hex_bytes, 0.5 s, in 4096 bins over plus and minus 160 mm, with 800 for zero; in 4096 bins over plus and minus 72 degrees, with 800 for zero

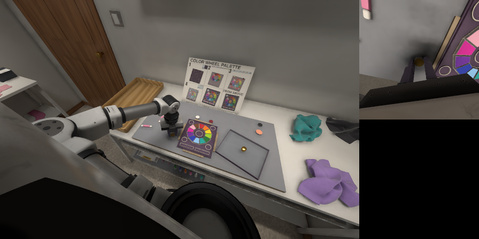R -40 566 388, 0 100 0, 99 0 15, 25. Base. Camera 1361, 0 75 66, 100 0 0

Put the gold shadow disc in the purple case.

72496C664800800800D42800800800
